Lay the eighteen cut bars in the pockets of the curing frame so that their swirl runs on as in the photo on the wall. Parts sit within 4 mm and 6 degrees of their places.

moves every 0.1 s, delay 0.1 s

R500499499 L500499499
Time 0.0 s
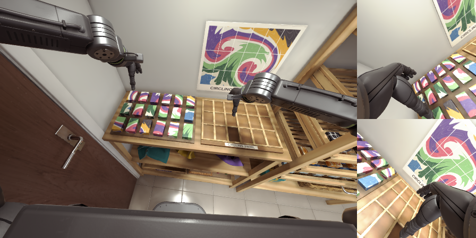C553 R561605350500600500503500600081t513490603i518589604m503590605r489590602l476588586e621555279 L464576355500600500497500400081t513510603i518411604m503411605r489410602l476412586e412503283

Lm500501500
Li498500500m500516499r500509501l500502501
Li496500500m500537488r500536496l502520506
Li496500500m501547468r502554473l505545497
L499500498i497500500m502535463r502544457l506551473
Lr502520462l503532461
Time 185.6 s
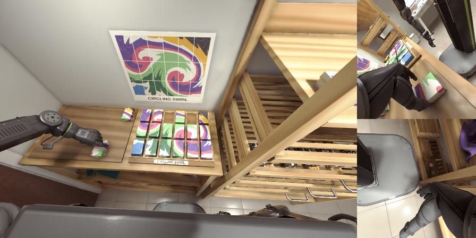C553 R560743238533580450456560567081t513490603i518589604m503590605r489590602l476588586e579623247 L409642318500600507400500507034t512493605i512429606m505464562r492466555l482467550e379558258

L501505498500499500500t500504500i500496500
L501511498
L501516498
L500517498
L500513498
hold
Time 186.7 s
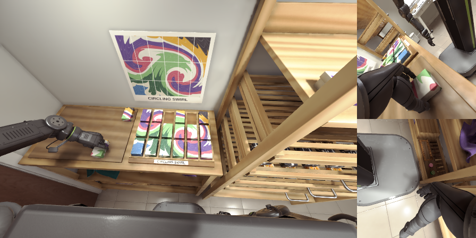C553 R560743238533580450456560567081t513490603i518589604m503590605r489590602l476588586e580623247 L409648317500600507400500506038t512495605i512426606m505464562r492466555l482467550e380560260

Lt500496500i500503500
Lt500496500
Lt500496500i500503500
Lt500497500i500503500
Lt500497500i500503500
Lt500497500i500503500
Lt501500500i500499500
Lt501495500i501505500m500500499r500500499
Lt501489499i501511499m500500497r500500497l500500498
L501497499t501485498i502515498l501500498
L501484499m500500497
L504470501t501483498i501516498m500500497r500500498l501499498
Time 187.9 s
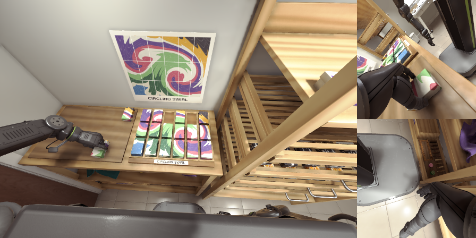C553 R560743238533580450456560567081t513490603i518589604m503590605r489590602l476588586e580623247 L409648317500600507400500506030t513490605i513431605m505464560r492466553l482467548e380560260

L514458507r500500498
L529454515m500500497r500500498l500500498e499489502
L547464525r500500498l500500498e505494519
L561477534e512499536
L569489539500499500500m500500498r500500498l500500498
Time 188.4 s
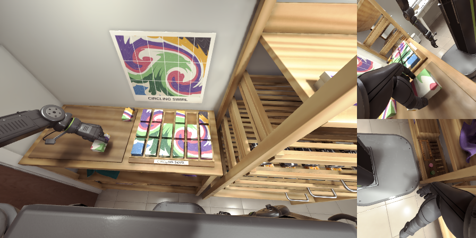C553 R560743239533580450456560567081t513490603i518589604m503590605r489590602l476588586e580623247 L415635321500600507400500506030t513489605i512431605m505464556r492466550l482466546e380557259

L573495541
L575497541
L576498541m500499499r499499499l500499499
L576499541e541507557
L577499541
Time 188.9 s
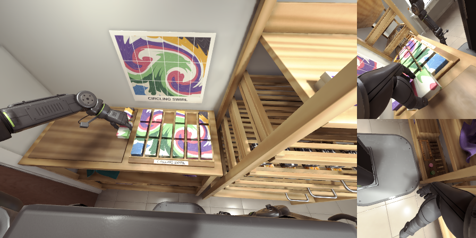C553 R560743238533580450456560567081t513490603i518589604m503590605r489590602l476588586e579623246 L442633337500600506400500505030t513489605i512431605m505463554r492466548l482466544e388559278

L576499542501499500500
L576499542r500499499
L576500542e563509547
L574502540e566510541
L567511536e567514534
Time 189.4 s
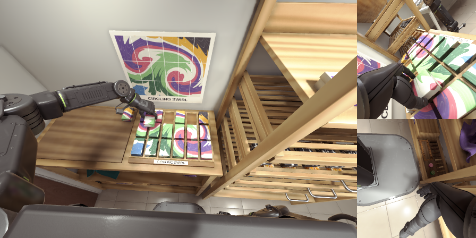C553 R560743238533580450456560567081t513490603i518589604m503590605r489590602l476588586e579623246 L470633354500600506400499505030t513489605i512431605m505463553r491465547l482465543e407562299

L555521529
L537530519
L520532510
L507525503
L501515500501499500500
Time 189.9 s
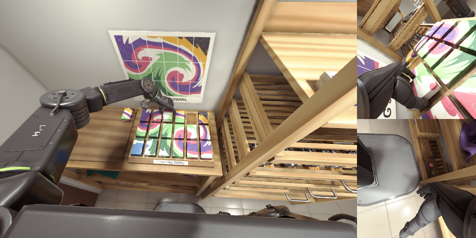C553 R559743238533580450456560567081t513490603i518589604m503590605r489590602l476588586e579623246 L490640365500600506400500504030t513489605i512431605m505463553r491464547l482465543e429569309

hold
hold
L500500499
hold
hold
hold
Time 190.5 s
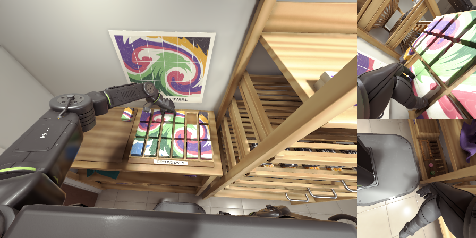C553 R560743238533580450456560567081t513490603i518589604m503590605r489590602l476588586e579623246 L490644366500600507400499504030t513489605i512431605m505463553r491464547l482465543e431572309

hold
L499499499
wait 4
L499499498
L499500498500501500500
L499502498
L499504499
L499505499
L500506499
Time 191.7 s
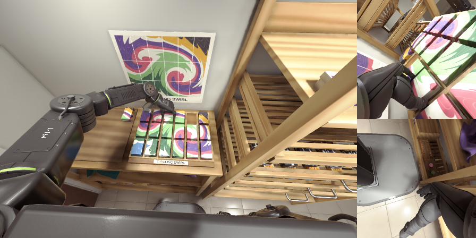C553 R560743238533580450456560567081t513490603i518589604m503590605r489590602l476588586e579623246 L490645366500600507400500504030t513489605i512431605m505463553r491464547l482465543e431572309

Lt500484497r500499500
hold
L500501499
hold
hold
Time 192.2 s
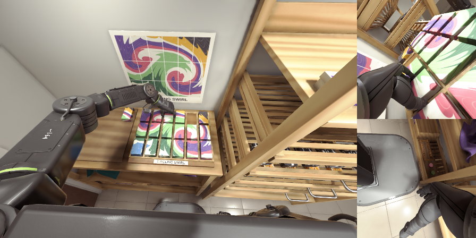C553 R560743238533580450456560567081t513490603i518589604m503590605r489590602l476588586e579623246 L490647366500600507400500504030t512489604i512431605m505463553r491464547l482465543e432573309

hold
hold
Lt501485498i502514498
Lt500493500i501506500
Lt500501500i499500500
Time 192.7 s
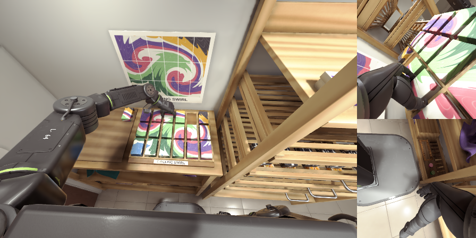C553 R560743238533580450456560567081t513490603i518589604m503590605r489590602l476588586e579623246 L490647366500600507400500504030t512490604i513431605m505463553r491464547l482465543e432574308

Li499499500
Lt500501500i499498500
Lt500501500i500498500
Lt500501500
L499490499
L497477499t500502500
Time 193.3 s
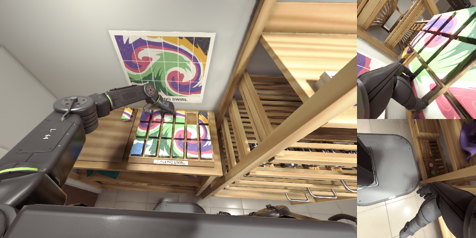C553 R560743238533580450456560567081t513490603i518589604m503590605r489590602l476588586e579623246 L490647366500600507400500504033t512492604i512429605m505463553r491464547l482465543e432574308

L484467500501500500500i500498500e478478499
L466465501502500499500t500501500i501500500e467476494
L446472504504500499500i500501500m500501503r500500501l500501502
L431482506505500499500i500501500m500501506r500502505l500501504
L422492506505500500500i500501500m500501506r500501503
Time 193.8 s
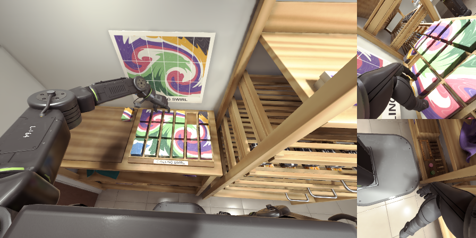C553 R560743238533580450456560567081t513490603i518589604m503590605r489590602l476588586e579623246 L479636367500600510400500504035t512493604i512428605m505463555r492464548l482466544e423567307

L419497507505500500500m500500505r500502505e465500479
L418499506505500500500t500499500m500500504r500501504l500500501e471500483
L419499506505500500500r500501504l500500501
L424501506505500500500r500500502l500500501
L431506505505500500500l500500501
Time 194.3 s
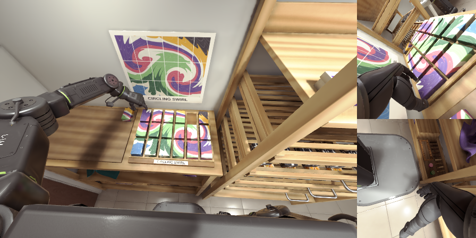C553 R560743238533580450456560567081t513490603i518589604m503590605r489590602l476588586e579623246 L448635370501599517400500504034t512493604i512429605m505464562r492466555l481466547e409566299

L446513504l500500501
L461519502l501501502
L478518501
L489512500501500501500
hold
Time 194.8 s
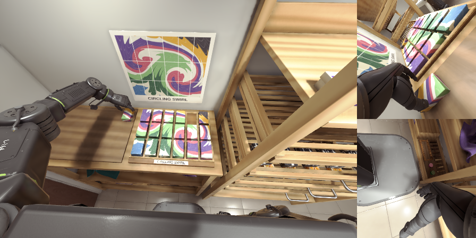C553 R560743238533580450456560567081t513490603i518589604m503590605r489590602l476588586e579623246 L430641371501598520400500505034t512492604i512429605m505464562r492466555l482467550e409571297

hold
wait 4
L502499499
hold
L502499499
hold
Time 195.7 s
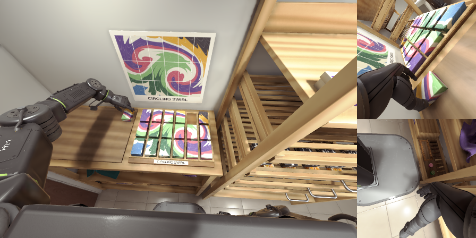C553 R560743238533580450456560567081t513490603i518589604m503590605r489590602l476588586e579623246 L430642371501598521400500505034t512492604i512429605m505464562r492466555l482467550e409572297

hold
L501506498500499500500t500501500i500499500
L500512498t500505500i500496500
L500518498
L500518499501499500500
L501513499
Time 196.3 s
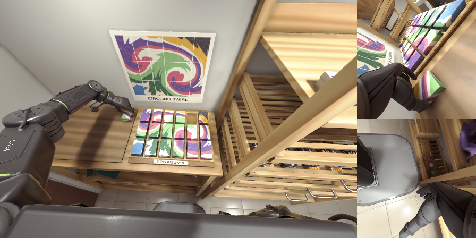C553 R560743238533580450456560567081t513490603i518589604m503590605r489590602l476588586e579623246 L430645371500598520400500504039t512496604i512426605m505464562r492466555l482467550e411573298

hold
hold
L501500499500500500500
hold
hold
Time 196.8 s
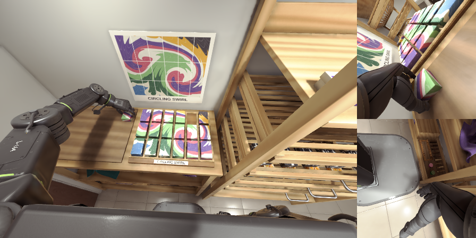C553 R560743238533580450456560567081t513490603i518589604m503590605r489590602l476588586e579623246 L430648371500598521400500503040t512497604i512425605m505464562r492466555l482467550e412576298

hold
L500499498t500497500i500502500
Lt500495500i500504500
Lt500495500i500504500
Lt500496500i500504500
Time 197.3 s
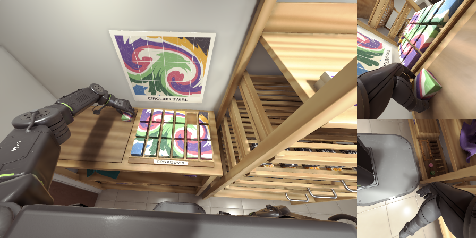C553 R560743238533580450456560567081t513490603i518589604m503590605r489590602l476588586e579623246 L430648371501598521400500503036t512494604i512428605m505464562r492466555l482467550e412576298

Lt500497500i500505500
Lt500497500i500505500
Lt501498500i501502500
Lt501492500i501507500m500500499r500500499l500500499
Lt501486499i501513499m500500497r500500497l500500498
Lt501485498i501515498l501500498
L501496499t501484498i501516498m500500497l501500498
L500483499m500500497r500500498l501499498
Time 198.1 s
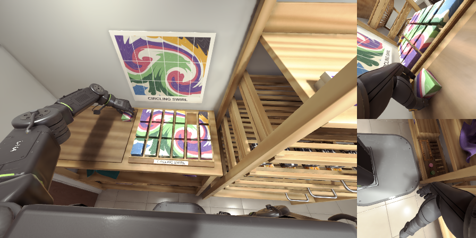C553 R560743238533580450456560567081t513490603i518589604m503590605r489590602l476588586e579623246 L430648371501598521400500503030t513490605i512432606m505464560r492466553l482467548e412576298

L503467499r500500498e482478496
L520456497m500500497r500500498l500500498
L541454494
L564465492m500500497r500500498l500500498
L580479491e505485508
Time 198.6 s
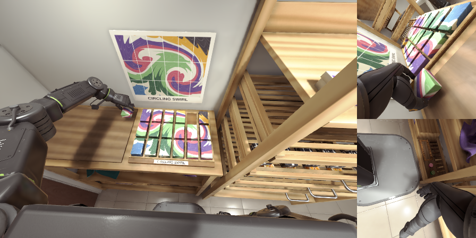C553 R560743238533580450456560567081t513490603i518589604m503590605r489590602l476588586e580623246 L434637371500598521400500503030t513490605i512432606m505464556r492466550l482467545e406568296

L590491490e517492515
L594496490t500484498m500499499r500499498l500499499e526494520
L595498490e533497522
L595498490e540496525
L595499489e547497526
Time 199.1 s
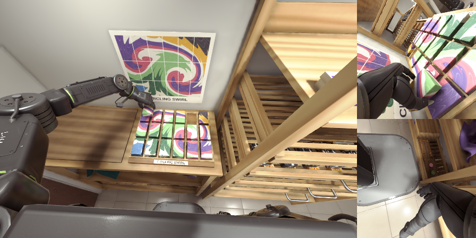C553 R560743238533580450456560567081t513490603i518589604m503590605r489590602l476588586e579623246 L467633369500598521400499503030t512490605i512432606m505463553r492466548l482466543e411564301

L595498489e553497525
L594498490r499499499l500499499e560498524
L593500490e564501520
L585508491e564507514
L573518491e561515508
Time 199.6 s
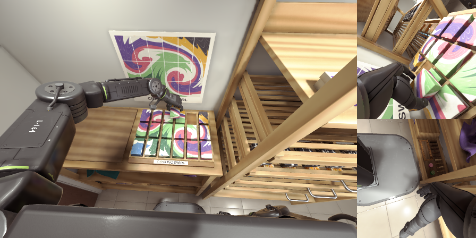C553 R560743238533580450456560567081t513490603i518589604m503590605r489590602l476588586e579623246 L503633366500598520400499503030t512490605i512432606m505463553r491465547l482465543e431563311

L550528494e548522501
L528533496e534526497
L511527498e520521496
hold
L499506499
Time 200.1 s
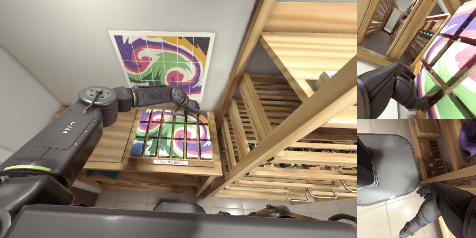C553 R559743238533580450456560567081t513490603i518589604m503590605r489590602l476588586e579623246 L522642364500598520400500503030t512490605i512432606m505463553r491465547l482465542e449570313

hold
hold
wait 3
L498499498
hold
hold
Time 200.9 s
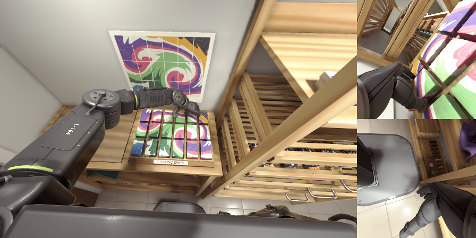C553 R560743238533580450456560567081t513490603i518589604m503590605r489590602l476588586e579623246 L523644364500598521400500503030t512490605i512432606m505463553r491465547l482465542e449571312

L498499499
hold
hold
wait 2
L500499499499500500500
L501500499
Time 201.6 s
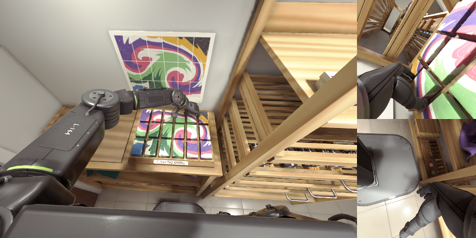C553 R560743238533580450456560567081t513490603i518589604m503590605r489590602l476588586e579623246 L522645364500598521400500503030t512490605i512432606m505463553r491465547l482465542e449571312

L501502499
L500504499
L500505499
L500506499
hold
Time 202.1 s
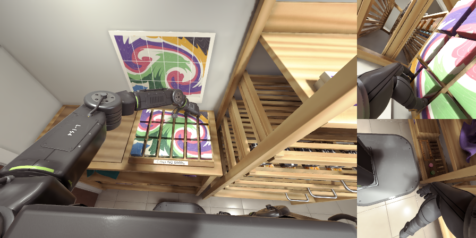C553 R560743238533580450456560567081t513490603i518589604m503590605r489590602l476588586e579623246 L522646364500598520400500503030t512490605i512432606m505463553r491465547l482465542e450572312

hold
L499501499
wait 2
Lt500489499i501511499r500499500
Lt500497500i500503500r500499500
Lt500501500i500499500r500501500
Lt500501500i500499500r500501500
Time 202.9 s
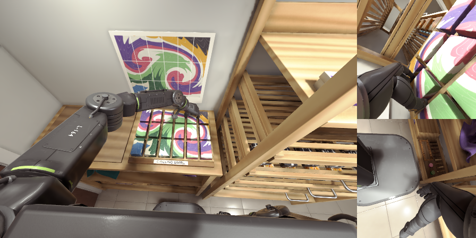C553 R560743238533580450456560567081t513490603i518589604m503590605r489590602l476588586e579623246 L522647364500598520400500503031t512491605i512431606m505463553r491464547l482465542e451573312

Lt500502500i500498500
hold
L499496498
L497483498
L491469496
L472462490e460468505
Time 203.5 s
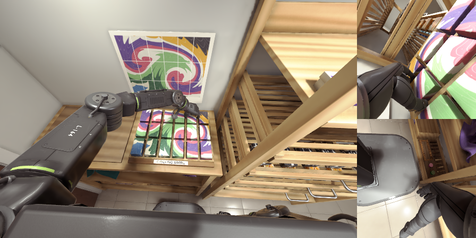C553 R559743238533580450456560567081t513490603i518589604m503590605r489590602l476588586e579623246 L522646364500598520400500503034t512492605i512429606m505463553r491465547l482465542e450573312

L451462483e441464500
L434464476t501500500m500501504r500500501l501502502e426464491
L425464473m500501506r500501505l500502505e421466482
L421463471m500501506r500501504l500501503e422470474
L420463471m500500505l500501505e424473466
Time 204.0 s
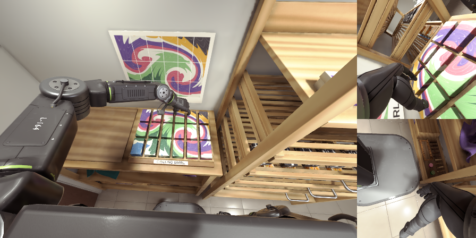C553 R560743238533580450456560567081t513490603i518589604m503590605r489590602l476588586e579623246 L505632359501598521400500503034t512493605i512429606m505464557r491466549l482467544e428559311

L420462470r500500504e426476458
L421462470m500499502l501500503
L421462470r500500503
L422463471m500500501r500500502
L426465473
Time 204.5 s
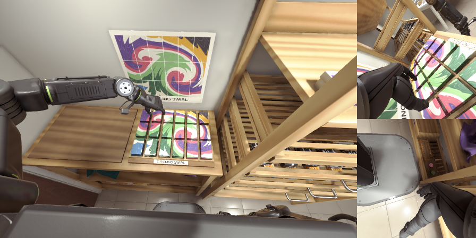C553 R560743238533580450456560567081t513490603i518589604m503590605r489590602l476588586e579623246 L475618348501598521400500503034t512493605i512429606m505463562r492466554l482467549e400550294

L433468476e461493447
L443473479e471494455
L455479483
L471487489
hold
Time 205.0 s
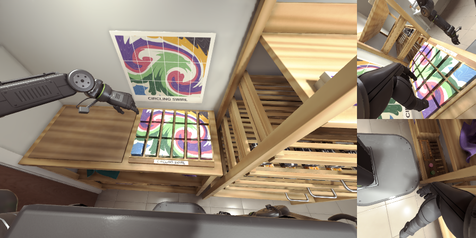C553 R560743238533580450456560567081t513490603i518589604m503590605r489590602l476588586e579623247 L451606339501598521400500503034t512493605i512429606m505464562r492466555l482467550e385548274

hold
hold
hold
hold
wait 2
L502499498
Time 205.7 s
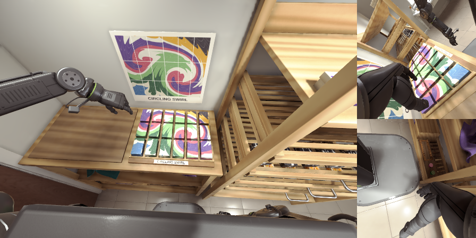C553 R560743238533580450456560567081t513490603i518589604m503590605r489590602l476588586e579623246 L447605337501598520400500503034t512493605i512429606m505464562r492466555l482467550e384548271

hold
hold
hold
hold
hold
hold
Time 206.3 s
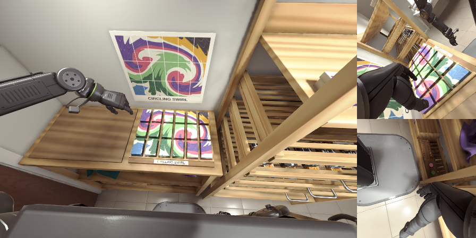C553 R560743238533580450456560567081t513490603i518589604m503590605r489590602l476588586e579623246 L447605337501598520400500503034t512493605i512429606m505464562r492466555l482467550e384548271

hold
hold
hold
hold
hold
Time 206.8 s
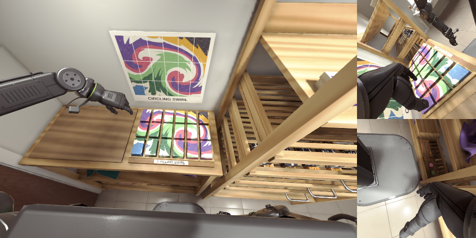C553 R560743238533580450456560567081t513490603i518589604m503590605r489590602l476588586e579623246 L447605337501598520400500503034t512493605i512429606m505464562r492466555l482467550e384548271

done
